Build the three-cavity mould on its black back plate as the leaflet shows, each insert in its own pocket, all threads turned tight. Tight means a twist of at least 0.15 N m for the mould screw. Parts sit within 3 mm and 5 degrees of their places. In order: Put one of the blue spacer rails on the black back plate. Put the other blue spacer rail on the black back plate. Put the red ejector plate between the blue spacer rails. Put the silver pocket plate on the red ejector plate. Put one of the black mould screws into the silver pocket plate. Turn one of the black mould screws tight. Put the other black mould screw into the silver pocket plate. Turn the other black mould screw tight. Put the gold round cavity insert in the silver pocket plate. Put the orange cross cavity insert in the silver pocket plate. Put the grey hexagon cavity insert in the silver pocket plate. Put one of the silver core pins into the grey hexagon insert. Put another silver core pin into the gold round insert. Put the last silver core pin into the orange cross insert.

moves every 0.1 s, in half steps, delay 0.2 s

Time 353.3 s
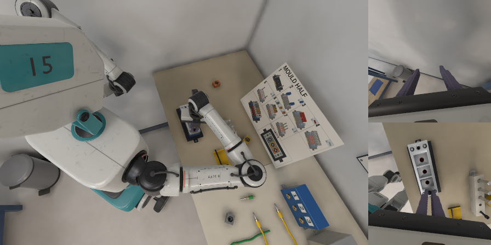C565 R516704334500600499600500494011e556647272 L407677377439569539568520570067e396583376

hold
R501500502502504499500
hold
hold
R501500502500502500500
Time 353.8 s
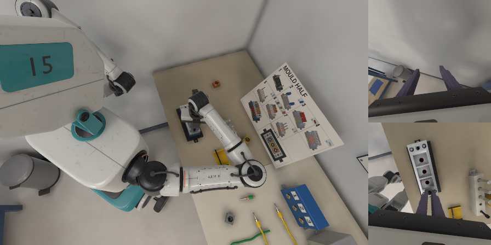C565 R516704334501600500600499492011e556647271 L407677377439569539568520570067e396583376

R501500502500504500500
hold
hold
R501500502502502499500
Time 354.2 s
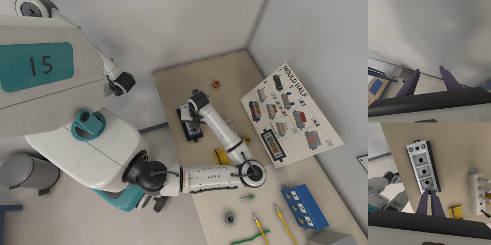C565 R516704334500600500600500491011e556647272 L407677377439569539568520570067e396583376

hold
R501500502500504500500
hold
hold
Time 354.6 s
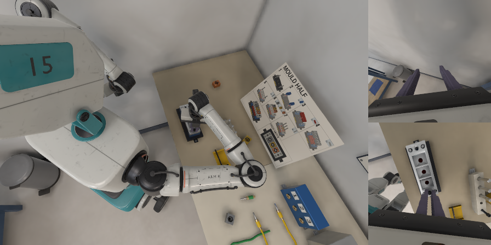C565 R516704334501600500599499490011e556647272 L407677377439569539568520570067e396583376

R501500502502502499500
hold
R501500502502502499500
R501500502500504500500
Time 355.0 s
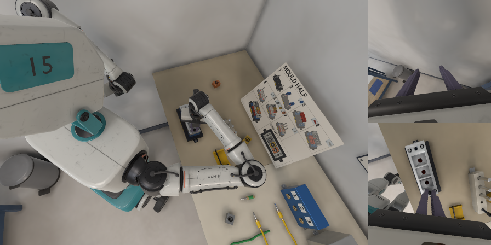C565 R516704334500600500599500488011e556647271 L407677377439569539568520570067e396583376

hold
hold
R501500502502502499500
hold
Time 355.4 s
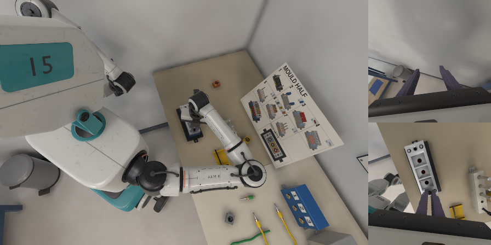C565 R516704334500600500599500487011e556647271 L407677377439569539568520570067e396583376

R501500502500504500500
hold
hold
R501500502502502499500
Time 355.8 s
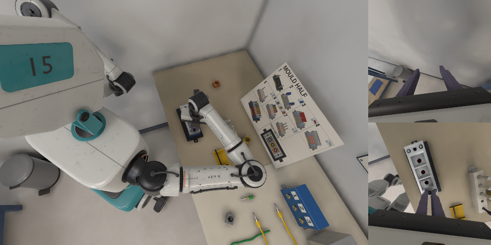C565 R516704334500600500599500485011e556648271 L407677377439569539568520570067e396583376

hold
R501500502502502499500
R501500502500504500500
hold
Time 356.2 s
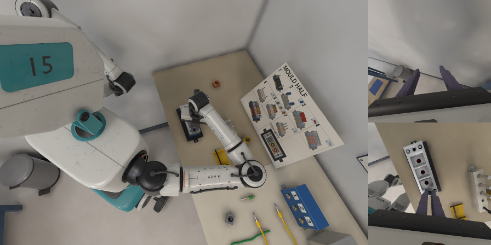C565 R516704334500600500599500484011e556648271 L407677377439569539568520570067e396583376

hold
R501500502501502497500
hold
R501500502500502500500
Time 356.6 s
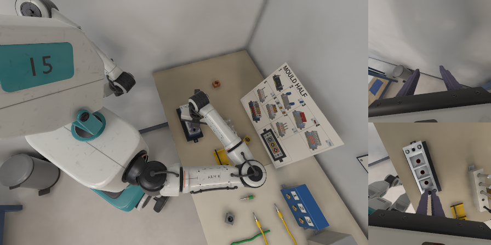C565 R516704334500600500599500483011e556648272 L407677377439569539568520570067e396583376

R501500502500502500500
hold
hold
hold
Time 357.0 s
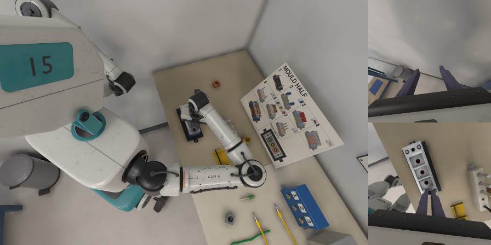C565 R516704334500600500598500482011e556648272 L407677377439569539568520570067e396583376

hold
R501500502502502499500
hold
R501500502500502500500
R501500502500502500500
hold
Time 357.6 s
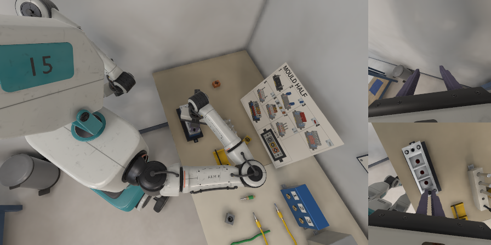C565 R516704334501600500598499481011e556648272 L407677377439569539568520570067e396583376

R501500502500502500500
R501500502500504500500
Re500494500
Le496504500
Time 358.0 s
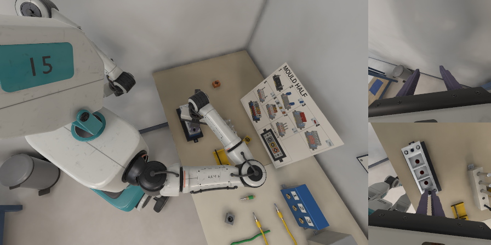C565 R516704334500600500598500480011e556648272 L407677377439569539568520570067e396583376

R501500502502502499500
hold
R501500502502504499500
hold
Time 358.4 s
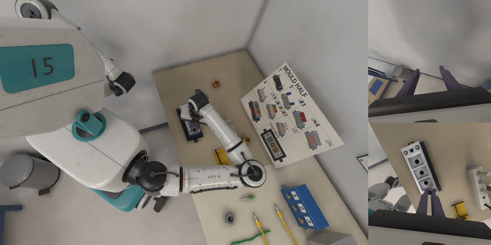C565 R516704334501600500598499479011e556648271 L407677377439569539568520570067e395584376

hold
R501500502500502500500
hold
R501500502500504500500
hold
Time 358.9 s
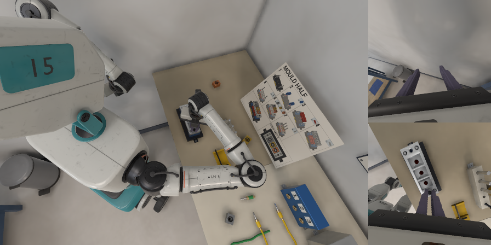C565 R516704334501600500597499477011e556647272 L407677377439569539568520570067e395584376

hold
hold
R501500502500504500500
hold
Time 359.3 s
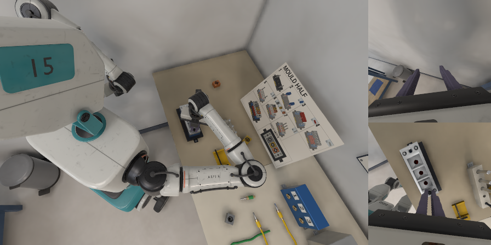C565 R516704334500600500597500476011e556648272 L407677377439569539568520570067e395584376

hold
R501500502502502499500
hold
R501500502500504500500e499492503
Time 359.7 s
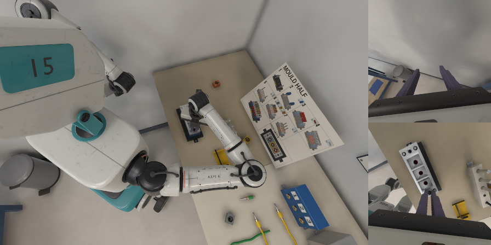C565 R516704334500600500597499475011e556648272 L407677377439569539568520570067e395584376

hold
hold
R501500502502502499500
R501500502502504499500
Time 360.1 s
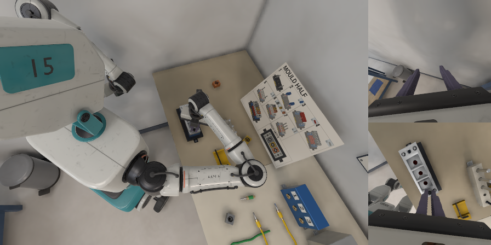C565 R516704334500600500596500473011e556647272 L407677377439569539568520570067e395584376

hold
hold
R501500502500502500500
R501500502500504500500
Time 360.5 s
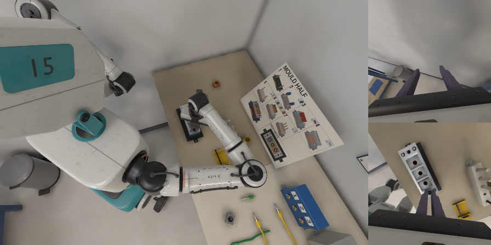C565 R516704334501600500596499472011e556647271 L407677377439569539568520570067e395584376

hold
hold
hold
R501500502500504500500
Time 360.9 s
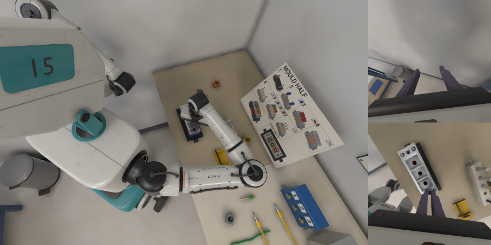C565 R516704334500600500596499471011e556647271 L407677377439569539568520570067e395584376

hold
hold
R501500502502502499500
hold
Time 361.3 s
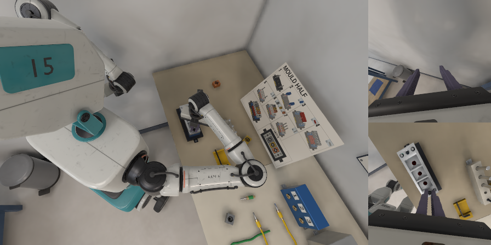C565 R516704334500600500595500469011e556647272 L407677377439569539568520570067e395584376

R501500502500504500500
hold
hold
R501500502502502499500
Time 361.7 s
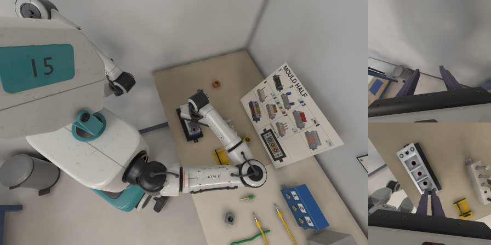C565 R516704334500600500595500468011e556647272 L407677377439569539568520570067e395584376

hold
hold
R501500502500504500500
hold
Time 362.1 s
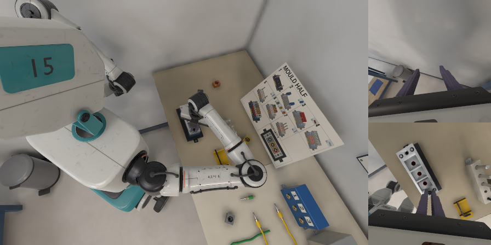C565 R516704334501600500595499468011e556647271 L407677377439569539568520570067e395584376

R501500502500504500500
R501500502500506500500
hold
hold
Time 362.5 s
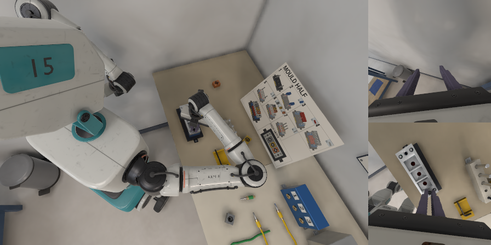C565 R516704334500600500594500465011e556647272 L407677377439569539568520570067e395584376

R501500502502504499500
hold
hold
R501500502500502500500
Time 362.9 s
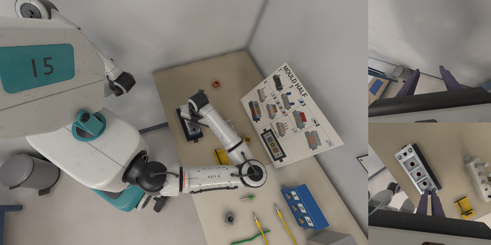C565 R516704334501600500593499464011e556647271 L407677377439569539568520570067e395584376

R501500502500504500500
hold
hold
hold
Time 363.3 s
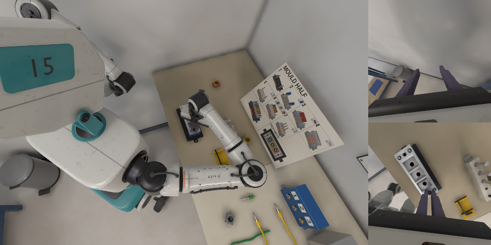C565 R516704334500600500593500462011e556647271 L407677377439569539568520570067e395584376

R501500502500504500500
hold
hold
R501500502502502499500
R501500502502504499500
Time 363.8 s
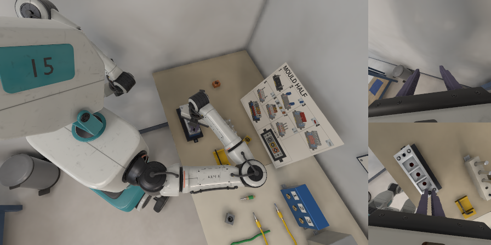C565 R516704334500600500592500461011e556647271 L407677377439569539568520570067e395584376

hold
hold
R501500502500502500500
hold
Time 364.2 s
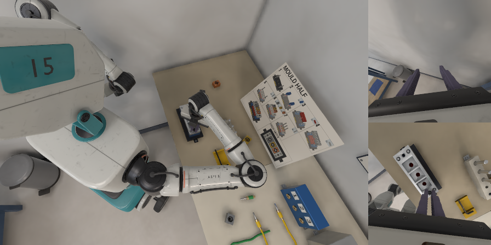C565 R516704334500600500591500460011e556647271 L407677377439569539568520570067e395584376

R501500502500504500500
hold
hold
R501500502502502499500
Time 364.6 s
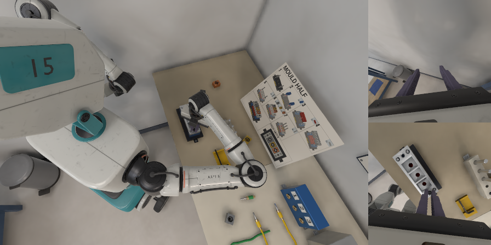C565 R516704334500600500591500458011e556647271 L407677377439569539568520570067e395584376

hold
R501500502500504500500
hold
hold
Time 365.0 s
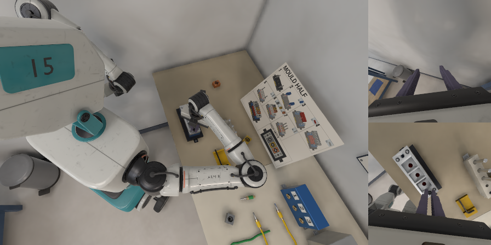C565 R516704334500600500590500457011e556647271 L407677377439569539568520570067e395584376

R501500502501502497500
hold
R501500502500504500500
hold
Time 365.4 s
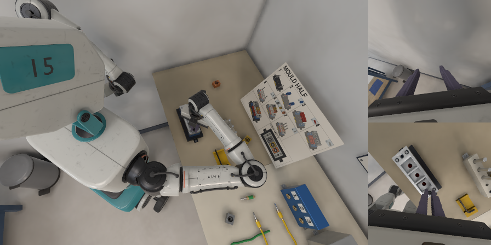C565 R516704334501600500590499456011e556647271 L407677377439569539568520570067e395584376

hold
R501500502502502499500
hold
R501500502500504500500
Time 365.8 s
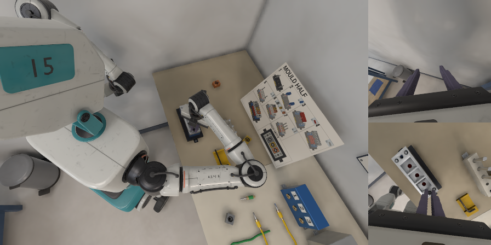C565 R516704334500600500589500455011e556647271 L407677377439569539568520570067e395584376

hold
hold
hold
R501500502502504499500
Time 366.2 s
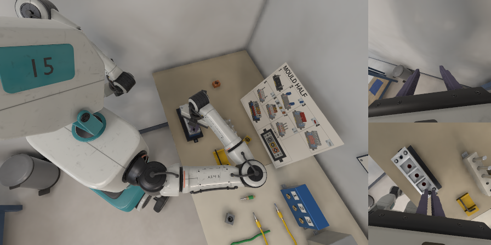C565 R516704334500600500589500453011e556647271 L407677377439569539568520570067e395584376

hold
hold
R501500502500502500500
R501500502500504500500
hold
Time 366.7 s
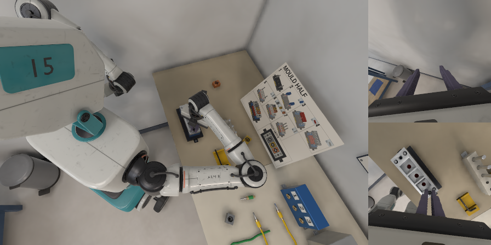C565 R516704334500600500588500452011e556647271 L407677377439569539568520570067e395584376

hold
hold
hold
hold
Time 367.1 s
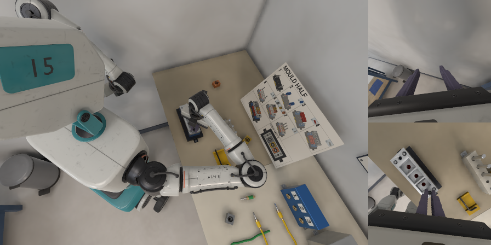C565 R516704334500600500587500451011e556647271 L407677377439569539568520570067e395584376

hold
R501500502499502498500
hold
R501500502502504499500
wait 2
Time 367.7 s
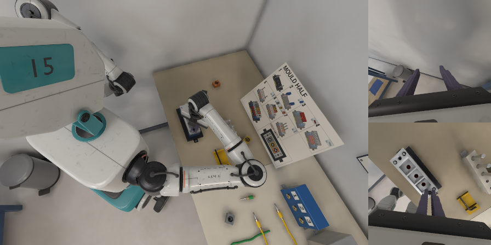C565 R516704334501600500587499450011e556647271 L407677377439569539568520570067e395584376

R501500502500502500500
hold
R501500502500504500500
hold
hold
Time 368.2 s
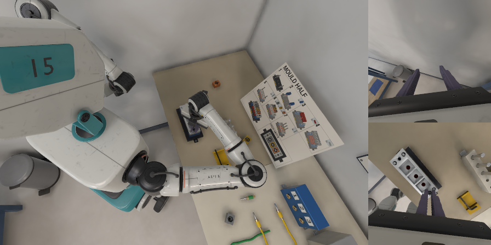C565 R516704334500600500586500449011e556647271 L407677377439569539568520570067e395584376

hold
R501500502500504500500
hold
hold
hold
